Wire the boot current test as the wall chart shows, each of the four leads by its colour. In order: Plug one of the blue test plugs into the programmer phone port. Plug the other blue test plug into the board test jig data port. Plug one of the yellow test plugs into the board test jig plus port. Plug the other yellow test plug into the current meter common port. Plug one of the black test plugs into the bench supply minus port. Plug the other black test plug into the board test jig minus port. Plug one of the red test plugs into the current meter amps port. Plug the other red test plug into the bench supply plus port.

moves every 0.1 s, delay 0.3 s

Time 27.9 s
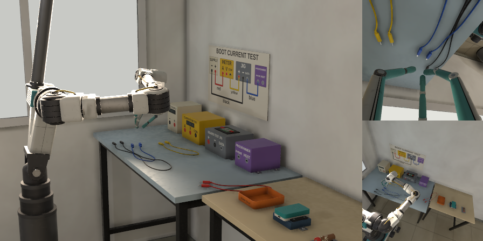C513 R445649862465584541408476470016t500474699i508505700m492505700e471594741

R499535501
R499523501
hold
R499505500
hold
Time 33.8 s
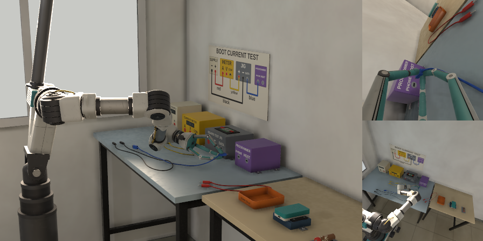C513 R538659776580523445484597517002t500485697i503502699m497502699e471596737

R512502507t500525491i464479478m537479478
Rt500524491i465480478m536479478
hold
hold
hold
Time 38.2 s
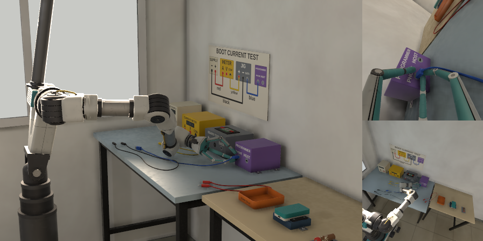C513 R552664781581520445485598514017t500472697i507504699m493505699e470601746

Rt500503500i501500500
Ri500499500m500497500
Rm501497499
Ri499500500m503497498
Rm504497497
Rm504498497
Rm505498498
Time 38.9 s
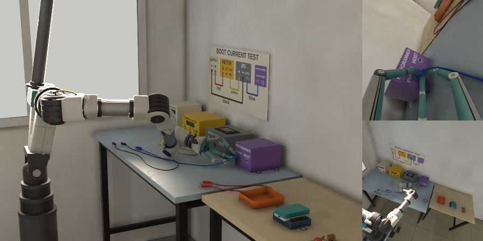C513 R552664781581520445485598514013t500478697i507505700m493504699e470601746

R497497501
R492496504m502499501
R486493508m499499502
R475485512m497498502e499492506
R466476515m496497501e499484503
R461466514502498502500i500499499m498499500
R458461512505495505500t500498501m500501499
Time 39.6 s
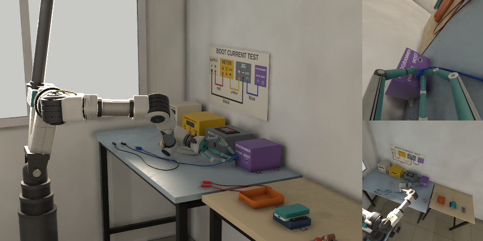C513 R549662783581520445485598514013t500478697i508505700m493504700e470600747

R455463513510488511500t500497502m501502499
R452468517516481517500t500497501
R449474521520475524500t500498501
R448478524522471528500
R447481526521469531500
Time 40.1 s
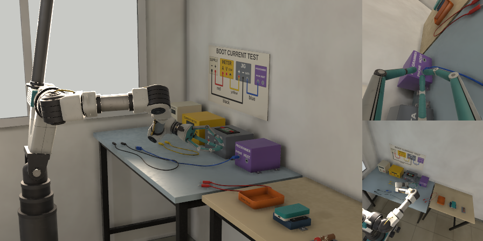C513 R534651789584532456475595520015t500475699i507504699m492504700e471588738

R448482528520468533500e485480424
R449483529518467535500
R451484530516466536500
R451485531514466537500
R452487532513466537500
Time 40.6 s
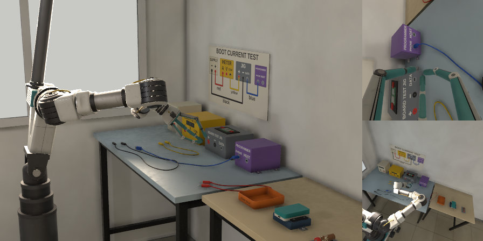C513 R514647802571570503431568524016t500474699i507504699m492504700e467578711

R449491536510465536500
R446497540507464534500
R441504545504462531500
R436511548502461528500
R433515551499460526500e518517557
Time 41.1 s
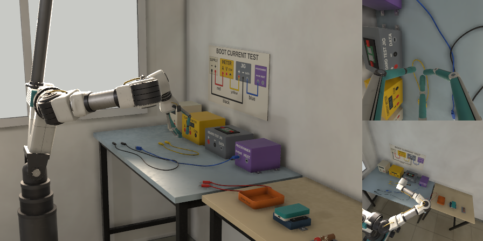C513 R491645817522591537404526493016t500474699i507504699m492504700e463576700

R431517552497460524500e518521572
R432518552495461523500e515523585
R435517550494463521500e509525589
R445514541494469517500e503523580
R457510531495476513500e499519564
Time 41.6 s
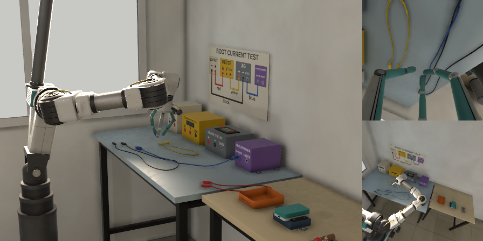C513 R464651836470590532417493444016t500474699i507504699m492504700e469582722

R473506519497485508500
hold
hold
hold
hold
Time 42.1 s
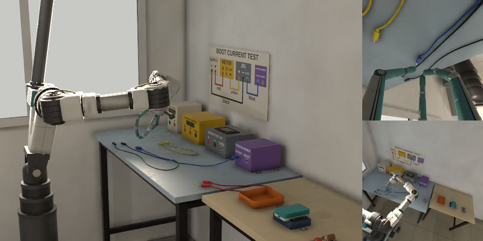C513 R447655846447584514441476423016t500474699i507504699m492504700e470589745

hold
hold
hold
hold
R500500500
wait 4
R497512502500500499500
R496524504501500498500
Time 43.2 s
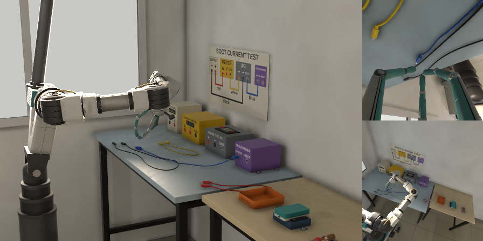C513 R447655846447584514442476423016t500474699i507504699m492504700e470589746

R495536504e500518503
R496539503e500519503
R497532502
R498523501
R499512501
hold
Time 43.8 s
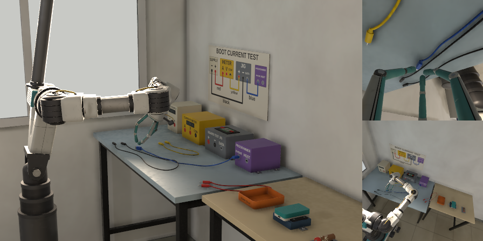C513 R446665847448584514441477422016t500474699i507504699m492504700e470594747

Rt500499501
Rt500498501
Rt500496502
Rt500495502
Rt500502500i498499500m503499500
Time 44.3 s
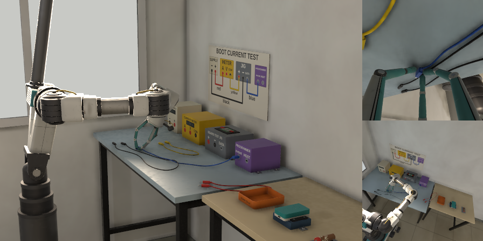C513 R446669848449584515441478422016t500475700i507504699m492504700e470596747

Rt500506500i496498501m505497500
hold
Rt500505500i496498500m504498500
Rt500505500
Rt500514495i481490490m519489490
Rt500528488i464480478m536479477
Rt500538481i451473465m549472464
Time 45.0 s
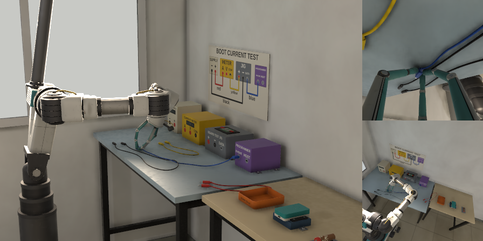C513 R446670848449585515441478422008t500480700i505502700m495503701e470596747

Rt500530487i460477474m541477473
Rt500524491i465480479m535480479
hold
hold
R499496501
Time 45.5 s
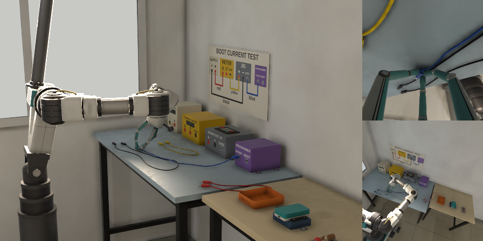C513 R446670847448584515441477422002t500486697i503502699m497502699e470596747

R499490501
R500479500
R501468498501502498500e501483493
R509461492502508496500e502476477
R519459485504516492500
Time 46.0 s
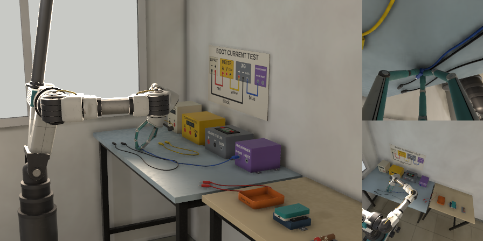C513 R446669848448584515441477422002t500485697i503502699m497502699e470596747

R532464474506527487500
R542471467507535482500
R548477462507541479500e490469420
R550481461506543477500e486470430
R549483463504544475500
